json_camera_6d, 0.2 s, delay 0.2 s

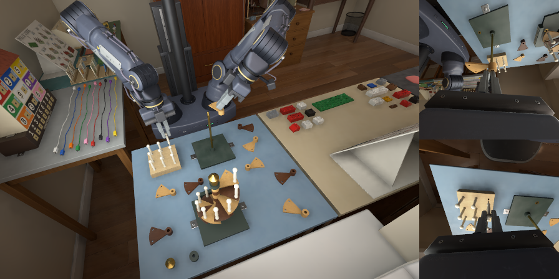R -167 -22 746, 17 78 60, 87 -40 27, 9. L 36 -116 645, -53 56 64, -7 72 -69, 4. Base. Camera 1363, -9 -68 -72
{"right": {"position": [-0.167, -0.022, 0.746], "rotation": [-0.455, -0.482, 0.749, 0.874, -0.404, 0.271], "gripper": 0.009}, "left": {"position": [0.036, -0.116, 0.645], "rotation": [0.845, 0.411, 0.343, -0.072, 0.722, -0.688], "gripper": 0.004}, "base": [0.000, 0.000, 0.000]}

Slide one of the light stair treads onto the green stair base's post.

{"right": {"position": [-0.167, -0.022, 0.746], "rotation": [-0.455, -0.482, 0.749, 0.874, -0.404, 0.271], "gripper": 0.000}, "left": {"position": [0.046, -0.066, 0.696], "rotation": [0.844, 0.409, 0.348, -0.060, 0.715, -0.696], "gripper": 0.000}, "base": [0.000, 0.000, 0.000]}
